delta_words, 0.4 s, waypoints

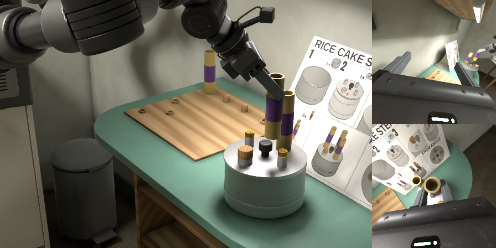R 168 467 1106, 66 75 5, 8 0 -100, 31. L -71 373 1720, 92 7 -38, -38 3 -92, 110. Camera 734, 0 44 90, 100 1 0

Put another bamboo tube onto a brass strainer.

R right 20 down 14 near 15 cw 2 close 31 L away 1
